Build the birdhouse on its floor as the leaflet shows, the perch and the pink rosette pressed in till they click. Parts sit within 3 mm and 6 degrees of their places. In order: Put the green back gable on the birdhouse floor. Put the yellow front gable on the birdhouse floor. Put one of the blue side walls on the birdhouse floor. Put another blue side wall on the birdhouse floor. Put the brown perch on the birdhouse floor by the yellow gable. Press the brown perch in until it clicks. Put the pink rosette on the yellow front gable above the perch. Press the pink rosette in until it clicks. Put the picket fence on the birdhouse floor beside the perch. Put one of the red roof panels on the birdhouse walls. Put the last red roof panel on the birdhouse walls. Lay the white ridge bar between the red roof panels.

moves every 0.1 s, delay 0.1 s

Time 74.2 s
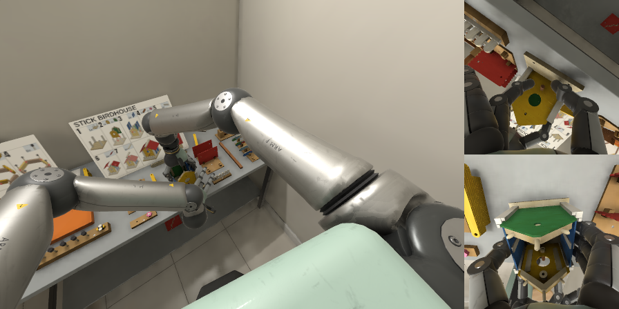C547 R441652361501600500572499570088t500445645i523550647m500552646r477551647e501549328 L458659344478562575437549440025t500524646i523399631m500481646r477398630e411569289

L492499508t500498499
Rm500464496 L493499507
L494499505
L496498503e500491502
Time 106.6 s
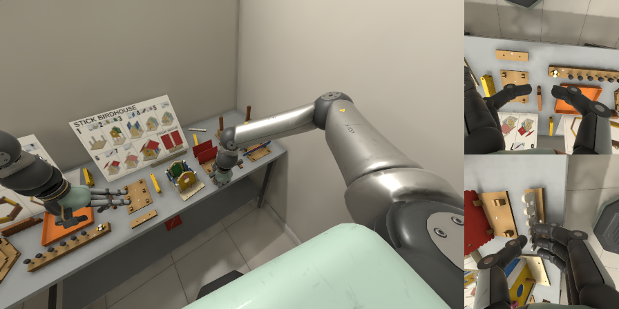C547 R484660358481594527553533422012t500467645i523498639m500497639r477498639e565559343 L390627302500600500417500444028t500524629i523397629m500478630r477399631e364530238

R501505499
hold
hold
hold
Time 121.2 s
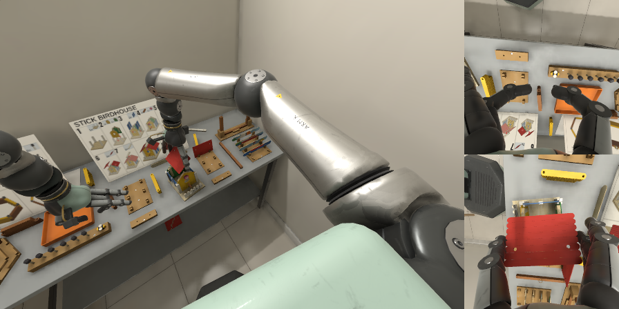C547 R443627362491599489430502571111t500432648i523574647m500562649r477574647e514542335 L391628302500600500417500444028t500524629i523397629m500478630r477399631e364530238

R500500497
R497506494
R493513490e491504496
R487521485500501501500e488503493
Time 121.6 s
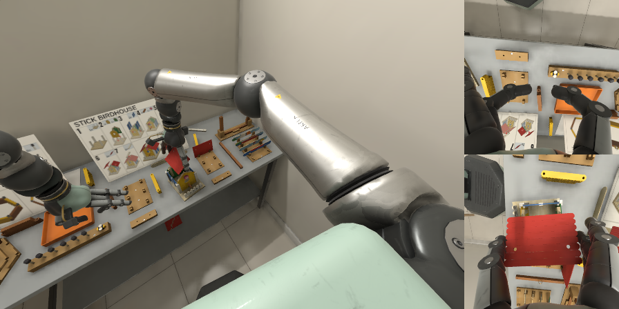C547 R442628361491599489430501571111t500432648i523574647m500562649r477574647e513543335 L390628302500600500417500444028t500524629i523397629m500478630r477399631e364530238

R483526482e484509491
R485526483
R490522488
R496516494
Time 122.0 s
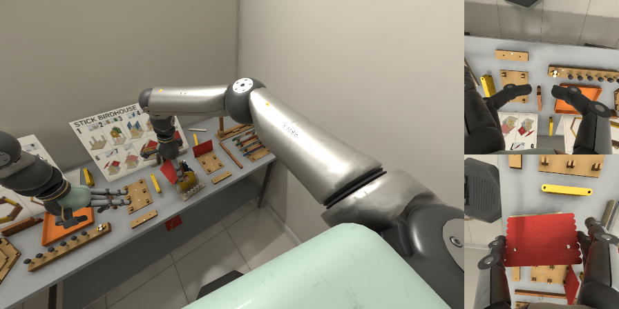C547 R435638355490599489430501572111t500432648i523574647m500562649r477574647e508546332 L391628302500600500417500444028t500524629i523397629m500478630r477399631e364530238

R500508498
R502502500
hold
R502499499
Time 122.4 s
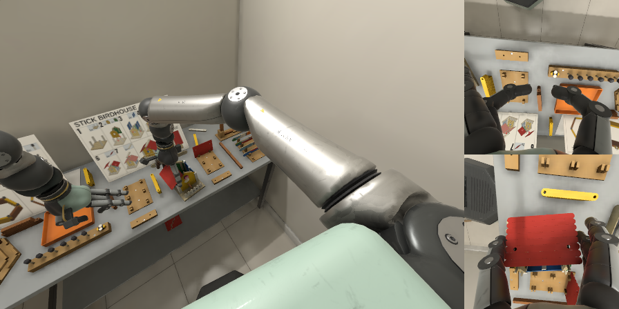C547 R434643353490599489430501572111t500432648i523574647m500562649r477574647e507549331 L391628302500600500417500444028t500524629i523397629m500478630r477399631e364530238

hold
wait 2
R503499498
hold
hold
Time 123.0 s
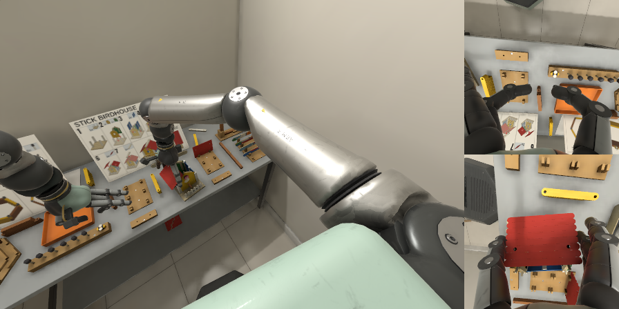C547 R434643353490599489430501572111t500432648i523574647m500562649r477574647e507549331 L391628302500600500417500444028t500524629i523397629m500478630r477399631e364530238

hold
R503501499499500500500
R504502500
R504503501
R504503501
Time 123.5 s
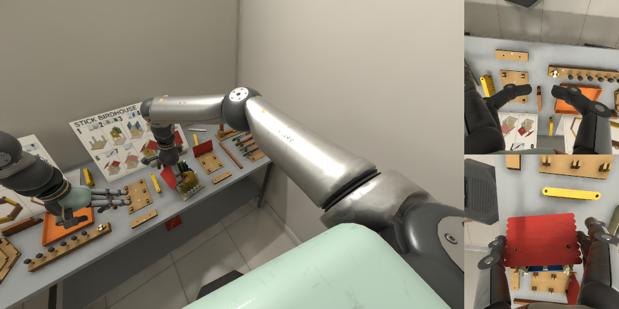C547 R435644353490599488430502572111t500432648i523574647m500562649r477574647e507550332 L391628302500600500417500444028t500524629i523397629m500478630r477399631e364530238

R504503501
R504503501
hold
hold
